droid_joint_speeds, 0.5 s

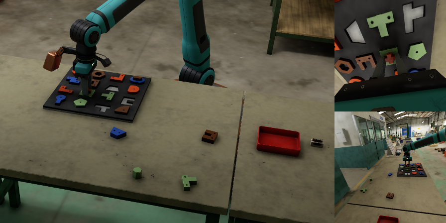R joints 37 10 98 0 71 60, 610 -416 38, 0 0 -100, 99 -13 0, 27. Camera 2238 -70 1040, -84 -2 -55, -7 100 6

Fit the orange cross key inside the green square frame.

[0.00, 0.00, 0.00, 0.00, 0.01, 0.00, 0.62]
